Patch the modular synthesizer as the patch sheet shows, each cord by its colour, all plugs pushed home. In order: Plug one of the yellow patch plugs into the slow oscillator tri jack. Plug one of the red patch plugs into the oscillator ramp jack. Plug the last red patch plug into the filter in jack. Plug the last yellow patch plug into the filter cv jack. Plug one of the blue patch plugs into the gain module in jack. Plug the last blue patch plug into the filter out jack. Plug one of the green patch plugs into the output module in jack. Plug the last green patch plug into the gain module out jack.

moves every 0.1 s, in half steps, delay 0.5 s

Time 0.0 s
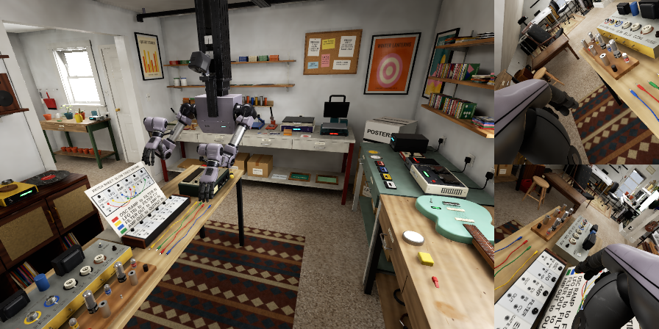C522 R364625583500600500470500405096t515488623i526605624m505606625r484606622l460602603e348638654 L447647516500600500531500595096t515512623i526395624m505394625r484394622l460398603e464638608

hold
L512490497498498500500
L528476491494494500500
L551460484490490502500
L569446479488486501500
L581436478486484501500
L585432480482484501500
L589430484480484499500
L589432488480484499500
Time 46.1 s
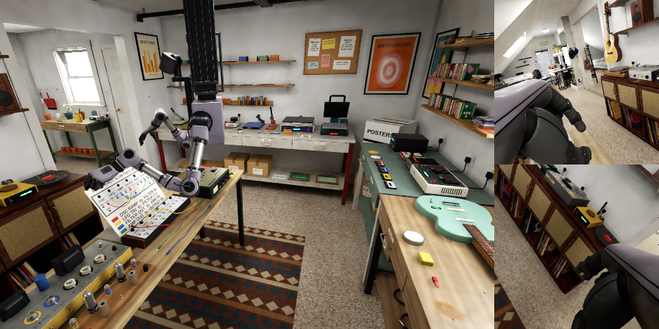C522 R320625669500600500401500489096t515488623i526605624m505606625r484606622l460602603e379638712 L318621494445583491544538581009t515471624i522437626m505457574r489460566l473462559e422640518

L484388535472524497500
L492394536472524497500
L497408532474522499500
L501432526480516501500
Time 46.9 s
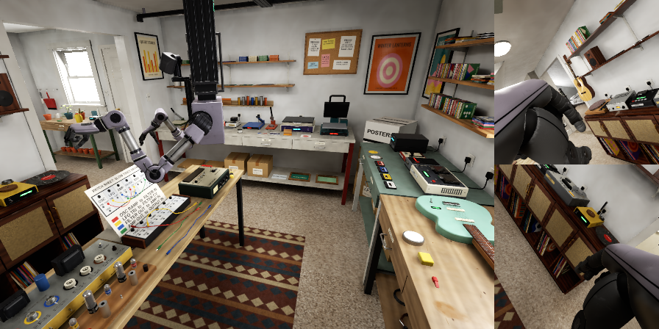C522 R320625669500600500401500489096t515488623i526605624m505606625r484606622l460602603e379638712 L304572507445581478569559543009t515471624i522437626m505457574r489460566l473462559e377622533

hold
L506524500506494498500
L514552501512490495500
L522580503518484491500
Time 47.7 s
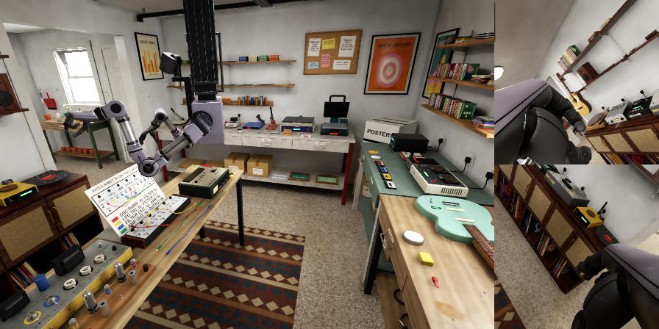C522 R320625669500600500401500489096t515488623i526605624m505606625r484606622l460602603e379638712 L304563511444579475572562532009t515471624i522437626m505457574r489460566l473462559e371617536

L532616505523474487500
L532614507521474487500
L532616509521476489500
L534616510521476489500
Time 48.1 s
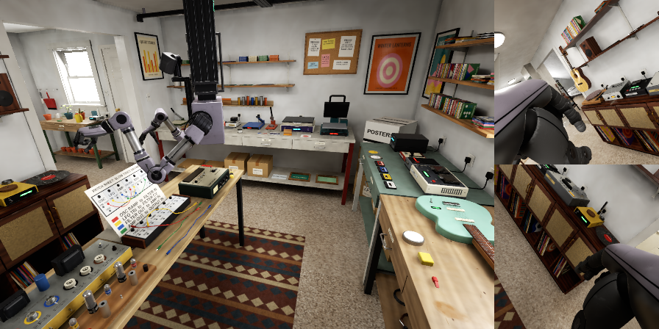C522 R320625669500600500401500489096t515488623i526605624m505606625r484606622l460602603e379638712 L310584511453586481570550551009t515471624i522437626m505457574r489460566l473462559e380629539

L534612510519474489500
L534614512519474489500
L536616512517474489500
L538612512515474489500
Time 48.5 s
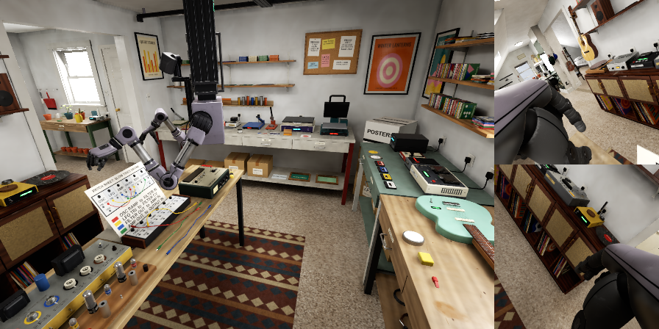C522 R320625669500600500401500489096t515488623i526605624m505606625r484606622l460602603e379638712 L318610513463592488562533571009t515471624i522437626m505457574r489460566l473462559e393642545

L535612514517474489500
L535612514514474491500
L535606514512476491500
L529598513510480490500
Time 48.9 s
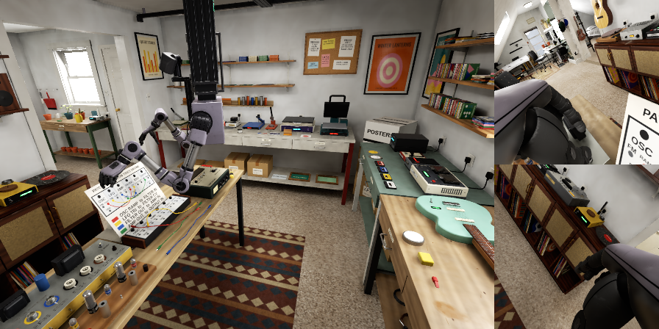C522 R320625669500600500401500489096t515488623i526605624m505606625r484606622l460602603e379638712 L325635516472596497548517586009t515471624i522437626m505457574r489460566l473462559e407651552

L520586509506486494500
L510574504504492498500
L504568502
L500560500
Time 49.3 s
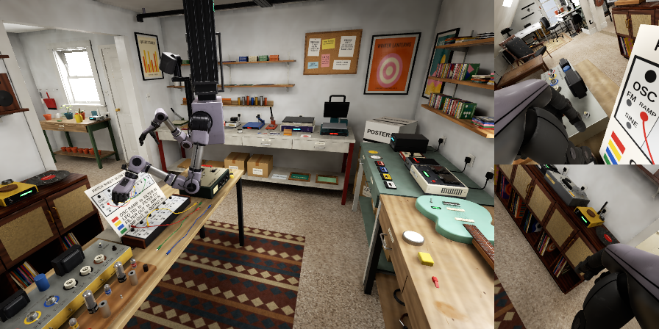C522 R320625669500600500401500489096t515488623i526605624m505606625r484606622l460602603e379638712 L334660519480598503531504595009t515471624i522437626m505457574r489460566l473462559e420656559

L500544500
L500524500
hold
hold
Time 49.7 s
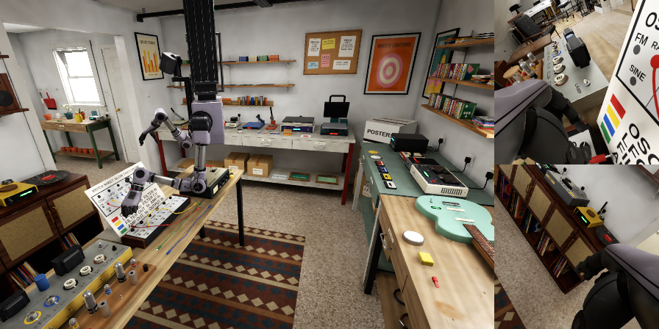C522 R320625669500600500401500489096t515488623i526605624m505606625r484606622l460602603e379638712 L339680521484598507520497598009t515471624i522437626m505457574r489460566l473462559e427657563

hold
L502516500500494498500
L504532500500490498500
L502534500500492500500
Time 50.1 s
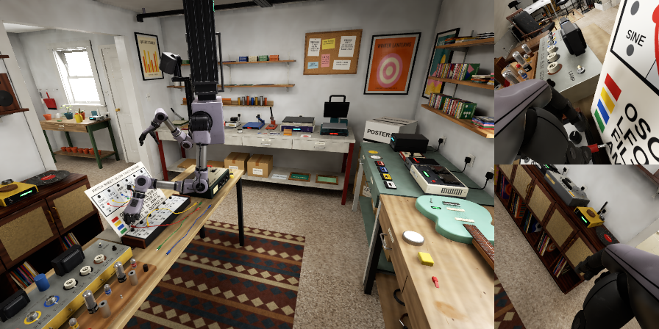C522 R320625669500600500401500489096t515488623i526605624m505606625r484606622l460602603e379638712 L339690521484598507519496598009t515471624i522437626m505457574r489460566l473462559e429657564

L502528500
L500516500
hold
Li500499500
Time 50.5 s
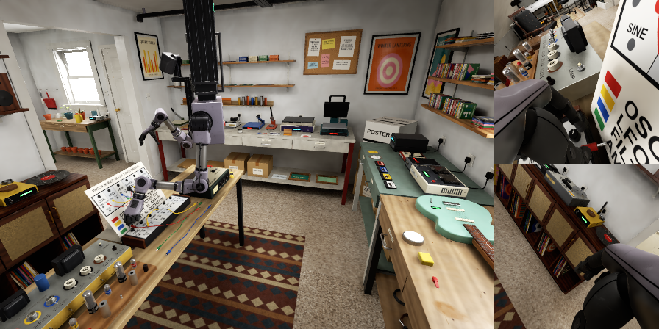C522 R320625669500600500401500489096t515488623i526605624m505606625r484606622l460602603e379638712 L339693521484599506516496599009t515471624i522437626m505457574r489460566l473462559e429657564

Li500498500
Lt500498500i500502500
Lt500495500i500504500
Lt500495500
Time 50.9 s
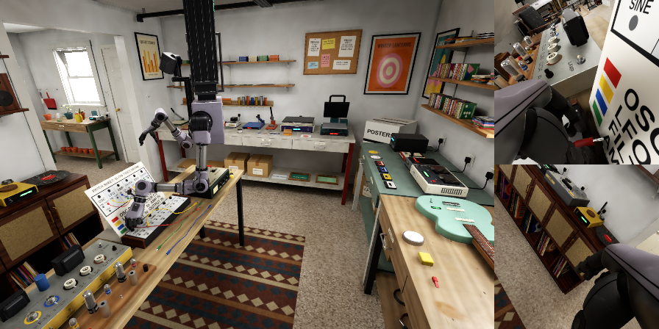C522 R320625669500600500401500489096t515488623i526605624m505606625r484606622l460602603e379638712 L339697521484598506514497599009t515471624i522438626m505457574r489460566l473462559e429657565

Lt500495500i499506500
Lt500495500i499506500
Lt500495500i499506500
Lt500495500i499508499
Lt500498499i499506498
Lt501494497i499510496m500500498r500500498l500500498
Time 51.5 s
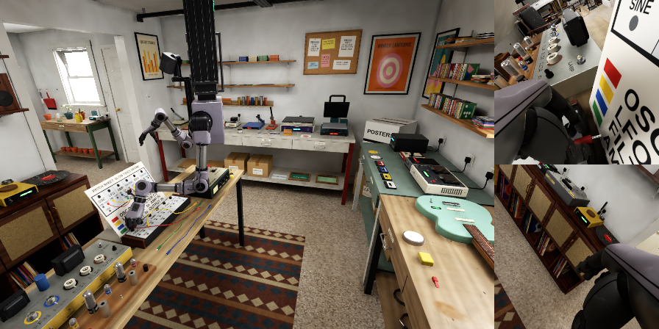C522 R320625669500600500401500489096t515488623i526605624m505606625r484606622l460602603e379638712 L339697521484598506514497599003t515466624i522440626m505457574r489460566l473462559e429657565

Lt501493497m500500497r500500497
Lt501491498i499509497m500500497l500500497
Lm500500497r500500497
Lm500500497r500500497l500500498
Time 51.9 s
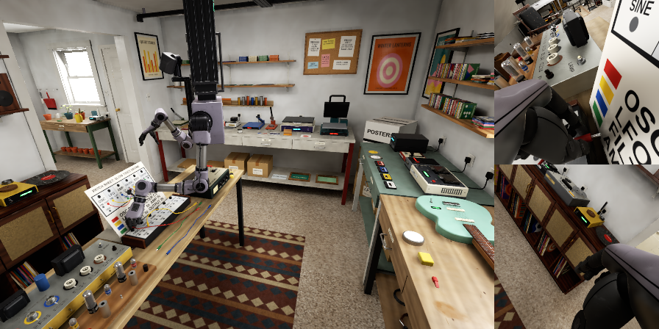C522 R320625669500600500401500489096t515488623i526605624m505606625r484606622l460602603e379638712 L339697521483598505514497599000t515463625i521443627m505457574r489460566l473462559e429657565

Li499509497m500500497l500500498
Lt502492497m500500497r500500497l500500498
hold
Lm500500497r500499498l500499498
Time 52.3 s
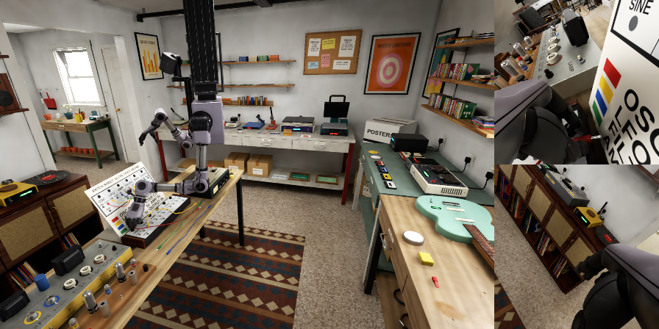C522 R320625669500600500401500489096t515488623i526605624m505606625r484606622l460602603e379638712 L339697521484598506514497599000t514463624i521445626m505457571r489460563l473462557e429657565

hold
L502502502
L502490502m500499499r500498499l500499499
L504478498502496498500
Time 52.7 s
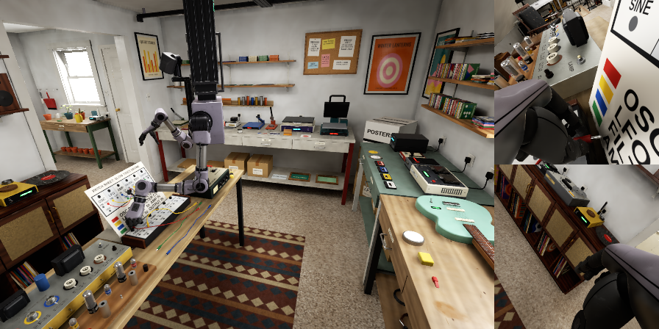C522 R320625669500600500401500489096t515488623i526605624m505606625r484606622l460602603e379638712 L339697521484598506514497599000t514463624i521445626m505457567r489460559l473462554e429657565

L511476488506486498500
L521482479512476497500
L533488471520466495500
L538490466524460497500
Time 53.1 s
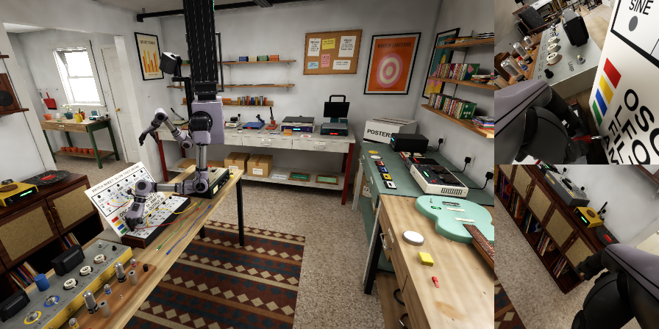C522 R320625669500600500401500489096t515488623i526605624m505606625r484606622l460602603e379638712 L339697521484598506514496599000t514463624i521445626m505457565r488459558l473461553e429657565

L540494464522456499500
L544498464520454499500t503492498
L546500464518454501500
L546502462518454503500
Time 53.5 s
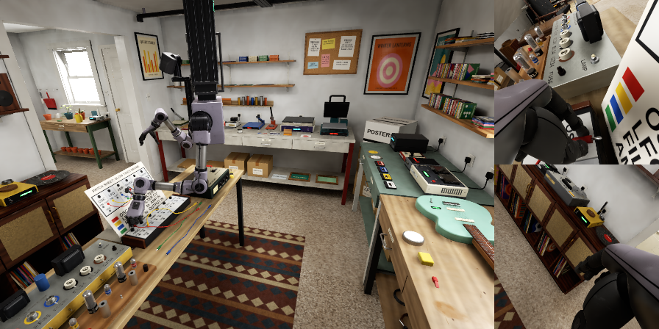C522 R320625669500600500401500489096t515488623i526605624m505606625r484606622l460602603e379638712 L343692518484598511500489599000t514463624i521445626m505456564r488457557l472461552e428657562

L548504462516452503500
L550504462514452503500
L552508462510452502500
L554512462506452502500
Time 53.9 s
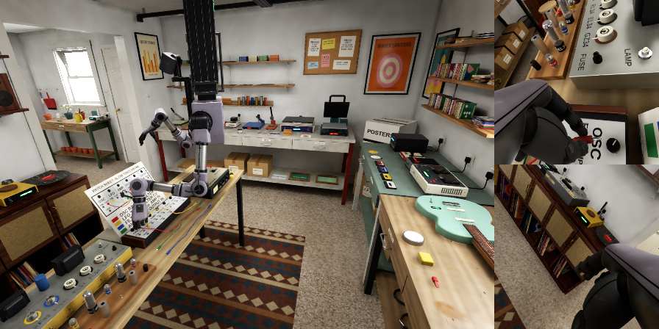C522 R320625669500600500401500489096t515488623i526605624m505606625r484606622l460602603e379638712 L352691511479596520468473591000t514463624i521445626m505456564r488457557l472461552e431655547

L552518464504452500500
L548522466502454500500
L531534473498460498500
L517546485494470492500
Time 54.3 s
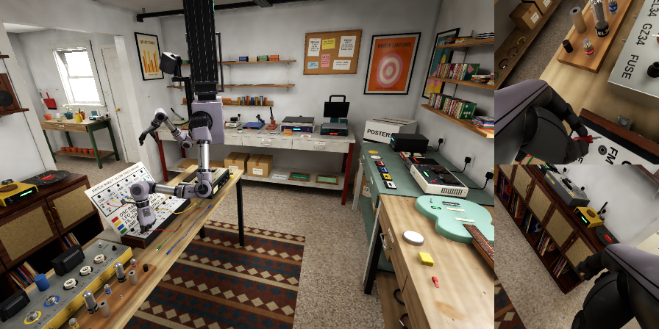C522 R320625669500600500401500489096t515488623i526605624m505606625r484606622l460602603e379638712 L362692503468592521439463570000t514463624i521445626m505456564r488457557l472461552e440649531

L506546494494480492500
L502540496492486492500
L500532498492490490500
L496526502492492490500
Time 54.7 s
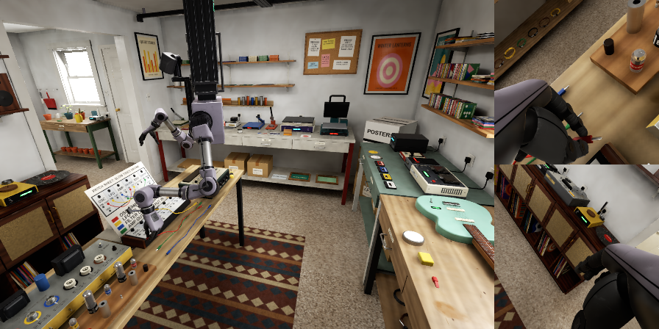C522 R320625669500600500401500489096t515488623i526605624m505606625r484606622l460602603e379638712 L373697495462592510419462544000t514463624i521445626m505456564r488457557l472461552e450640519

L498514502
hold
hold
Lt504491498
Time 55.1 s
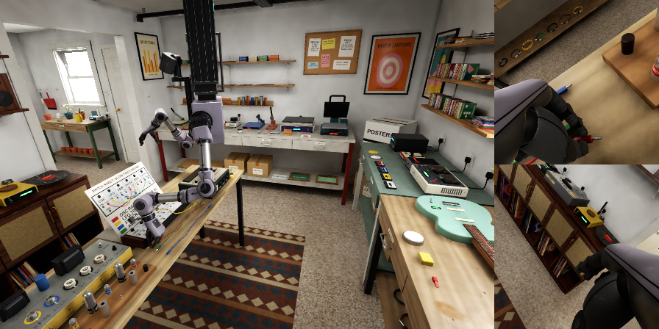C522 R320625669500600500401500489096t515488623i526605624m505606625r484606622l460602603e379638712 L374706492467594500411469532000t514463624i521445626m505456564r488457557l472461552e445645526

Lt503493498i499506498
L500500500t501498499i500502499
L500498498t499500500i500499500
Lt499500500
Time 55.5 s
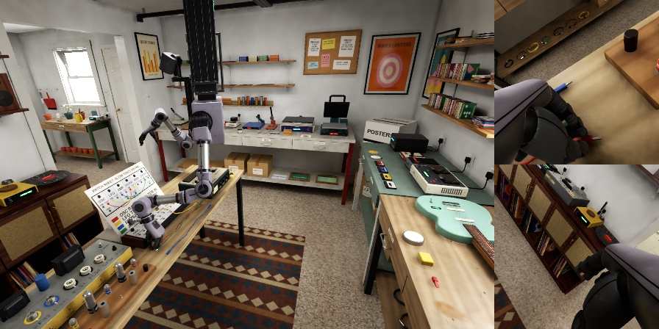C522 R320625669500600500401500489096t515488623i526605624m505606625r484606622l460602603e379638712 L374709493471596497409473531000t514463625i521446626m505456564r488457557l472461552e441648531

L502494498t500501500i500499500
L502482500
L504470498500502500500t500503500i500497500
L504472496494510500500t501506500i501493500m500501505r500502504l500501504
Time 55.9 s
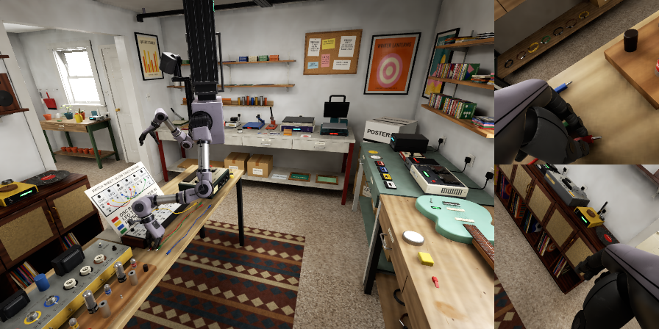C522 R320625669500600500401500489096t515488623i526605624m505606625r484606622l460602603e379638712 L374709493471596497409473531000t514464625i521445626m505456564r488457557l472461552e441648531

L506482496486522501500t501506500i501493500m500500506r500501505
L506492498480534503500t501503500m500500506r500501505l500501505
L508498496474542503500m500500505r500501505l500501504
L506500496470546503500r500501504
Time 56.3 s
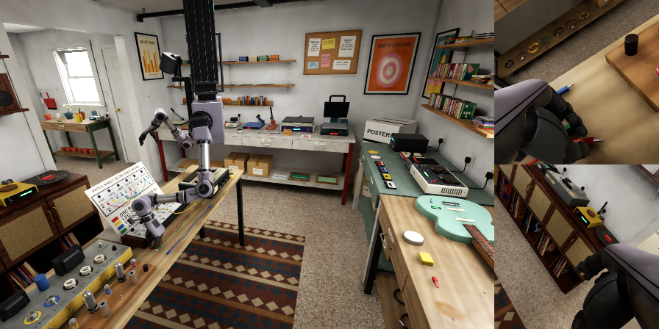C522 R320625669500600500401500489096t515488623i526605624m505606625r484606622l460602603e379638712 L374706492470595497409473531001t514465625i521444626m505456564r488457557l472461552e442648529

L504500500470546501500i500500499m500500503
L504498500470544499500l500500501
L504498500468542499500
L504498502466542496500
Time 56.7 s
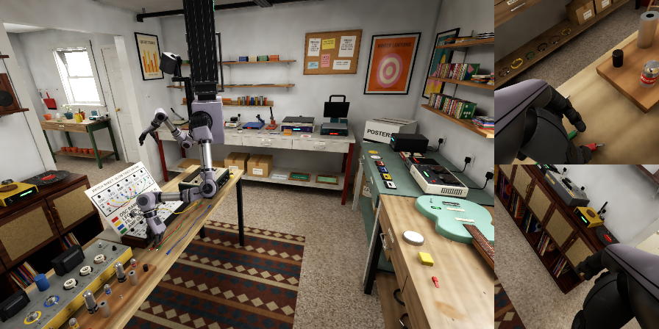C522 R320625669500600500401500489096t515488623i526605624m505606625r484606622l460602603e379638712 L376702491468594492417477551009t515471625i522436626m505456571r489459562l473462557e447648530

L504498502466542494500
L504500500466542492500
L504500500466542488500
L504498500466542488500
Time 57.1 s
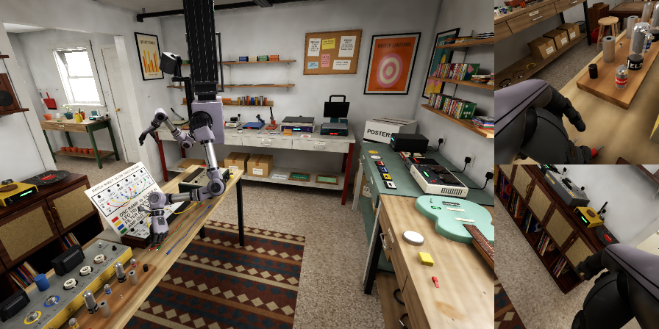C522 R320625669500600500401500489096t515488623i526605624m505606625r484606622l460602603e379638712 L376702490464592482440492580009t515471625i522436625m505456574r489460566l473462559e456649538

L504500498468542489500
L504500498469542487500
L504500500471542485500
L506500500471542483500
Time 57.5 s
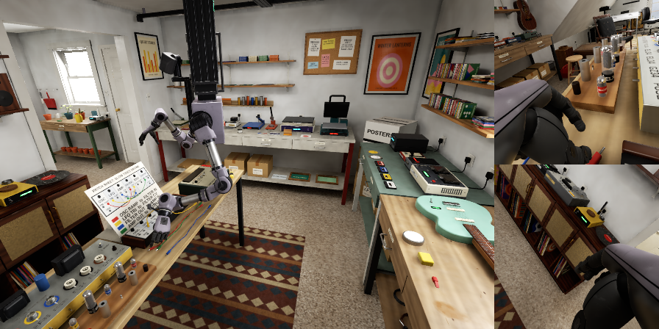C522 R320625669500600500401500489096t515488623i526605624m505606625r484606622l460602603e379638712 L377701490462588471469517593009t515471625i522436625m505456574r489460566l473462559e465649544

L506500498473542483500
L504502498473542481500
L504502498473542481500
L504502500475542481500
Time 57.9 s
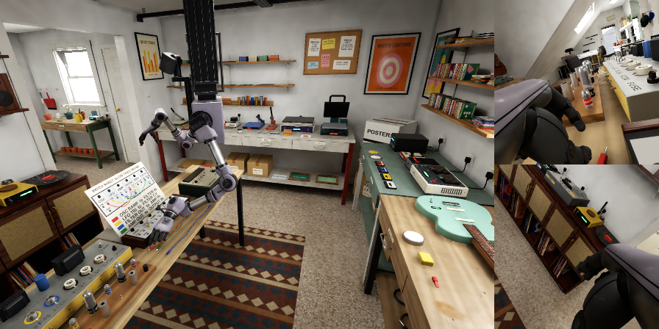C522 R320625669500600500401500489096t515488623i526605624m505606625r484606622l460602603e379638712 L378701490461584462502542591009t515471625i522436625m505456574r489460566l473462559e472646544

L502502500475542479500
L500502500473542479500
L502502500473540479500
L500500502473540479500
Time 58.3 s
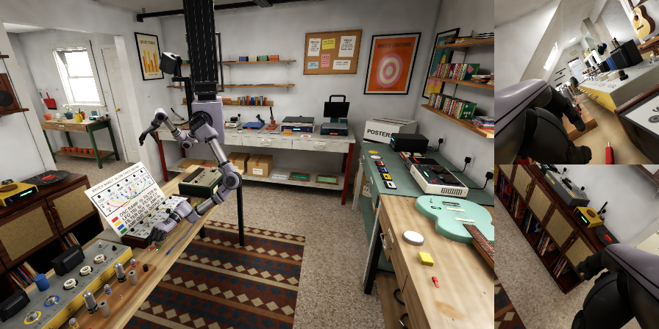C522 R320625669500600500401500489096t515488623i526605624m505606625r484606622l460602603e379638712 L379701490461581457537557573009t515471625i522436625m505456574r489460566l473462559e478640538

L498502502473540479500
L494502504471540479500
L492502506471540479500
L490502508469538481500
